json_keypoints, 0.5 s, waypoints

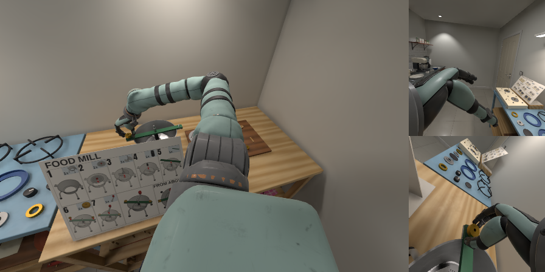R 430 -499 168, -1 0 -100, 100 9 -1, 32, tips 12 16 104, 18 61 105, 3 62 105. L 390 250 585, 70 -47 -54, -67 -69 -27, 81, tips 13 10 103, 18 -89 104, 3 -89 105. Base. Head -80 43. Camera 21 -82 631, 10 -72 -69, -98 -17 3
{"right": {"points": [431.3, -498.8, 288.0, 403.7, -501.4, 168.4, 455.9, -496.8, 167.7], "thumb": [12.3, 16.3, 104.4], "index": [17.5, 60.9, 105.0], "middle": [3.0, 61.6, 104.9]}, "left": {"points": [306.1, 306.0, 650.5, 355.7, 215.2, 571.5, 423.6, 284.2, 598.9], "thumb": [12.7, 10.3, 103.3], "index": [17.8, -89.0, 104.3], "middle": [3.4, -89.5, 105.3]}, "base": [0.0, 0.0, 0.000], "head": [-1.397, 0.754]}

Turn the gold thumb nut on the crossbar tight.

{"right": {"points": [430.2, -499.0, 288.9, 418.4, -522.1, 168.9, 440.9, -474.9, 169.0], "thumb": [12.2, 16.7, 104.6], "index": [17.5, 62.0, 105.0], "middle": [3.0, 62.0, 104.8]}, "left": {"points": [306.3, 305.0, 650.7, 355.9, 214.4, 571.6, 423.7, 283.4, 599.0]}}
